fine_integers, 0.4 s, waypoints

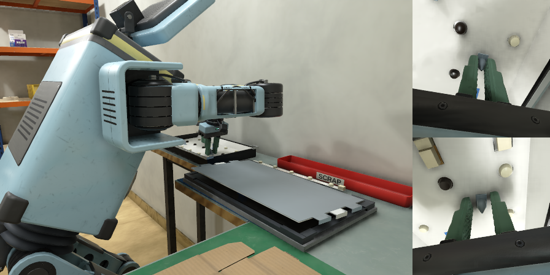R 487 58 27, 2 20 -98, -100 7 -1, 26. L 566 194 39, 0 0 -100, 100 -7 0, 11. Base. Camera -221 -806 332, 61 77 -22, 78 -62 -2
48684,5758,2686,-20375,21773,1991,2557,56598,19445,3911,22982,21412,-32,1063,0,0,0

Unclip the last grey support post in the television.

48681,5762,1410,-20404,21792,1984,2561,56775,19455,3040,22997,21416,-46,785,11,-9,-2
